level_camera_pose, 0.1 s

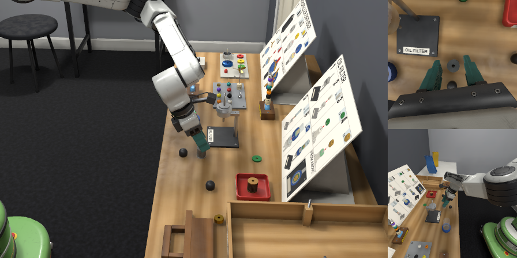R 34 798 1126, 42 90 9, 21 0 -98, 46. Base. Camera 1652, 1 56 83, 100 -1 0
R508700532542590509521500402046 B500500500

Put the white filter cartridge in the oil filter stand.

R508705532
